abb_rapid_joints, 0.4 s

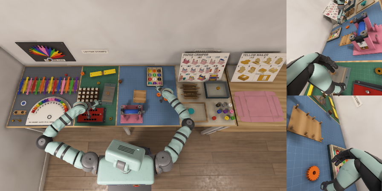R joints 75 58 -69 74 93 -50 3, 665 -258 83, 13 -17 -98, 77 64 0, 53, tips 12 7 104, 20 72 105, 6 72 105. L joints 82 92 -71 116 113 -53 15, 490 262 198, 0 0 -100, -74 67 0, 38, tips 13 -14 104, 20 -64 105, 5 -64 105. Torso joints 219. Base. Camera 103 -98 1420, 37 -1 -93, -1 -100 0
T_ROB_R: MoveAbsJ [74.9,58.0,-68.7,73.5,92.7,-49.9,3.1], vmax, fine, tool0;
T_ROB_R: g_MoveTo 53.1;
T_ROB_R: Set_thumb [12.4,6.6,104.1];
T_ROB_R: Set_index [20.0,72.5,105.3];
T_ROB_R: Set_middle [5.6,72.1,105.0];
T_ROB_L: MoveAbsJ [81.8,92.1,-70.8,116.1,113.4,-53.5,15.1], vmax, fine, tool0;
T_ROB_L: g_MoveTo 37.7;
T_ROB_L: Set_thumb [12.7,-14.0,104.4];
T_ROB_L: Set_index [20.0,-64.4,105.5];
T_ROB_L: Set_middle [5.1,-64.2,105.4];
Set_torso [218.7];
Set_base [0.0,0.0,0.0];

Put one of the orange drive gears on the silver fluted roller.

T_ROB_R: MoveAbsJ [74.4,57.5,-69.0,73.5,90.9,-48.9,3.6], vmax, fine, tool0;
T_ROB_R: g_MoveTo 53.2;
T_ROB_R: Set_thumb [12.5,6.3,104.1];
T_ROB_R: Set_index [20.0,72.4,104.6];
T_ROB_R: Set_middle [5.5,72.1,105.0];
T_ROB_L: MoveAbsJ [81.8,93.1,-70.9,116.5,112.3,-53.7,17.1], vmax, fine, tool0;
T_ROB_L: g_MoveTo 37.6;
T_ROB_L: Set_thumb [13.1,-14.0,104.2];
T_ROB_L: Set_index [20.0,-64.3,105.5];
T_ROB_L: Set_middle [5.2,-64.2,105.4];
Set_base [-0.1,0.1,0.0];
